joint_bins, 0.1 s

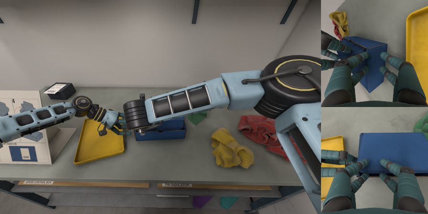R joints 113 4 -109 102 -110 72 10, 491 67 938, 62 4 -79, 6 -100 0, 24, tips 19 -20 131, 19 20 131, -19 20 132, -19 -21 132. L joints 90 59 -104 94 -41 51 105, 503 139 884, 5 -77 -63, -4 63 -77, 24, tips 18 20 131, 19 -20 131, -19 -20 131, -19 20 131. Torso joints 618. Base. Camera 134 1 1327, 76 0 -65, 0 -100 0

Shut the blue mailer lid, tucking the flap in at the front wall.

128 127 128 127 128 128 128 54 128 128 128 128 128 128 128 128 128 128 128 128 128 128 128 128 128 128 128 20 128 128 128 128 128 128 128 128 128 128 128 128 128 128 128 128
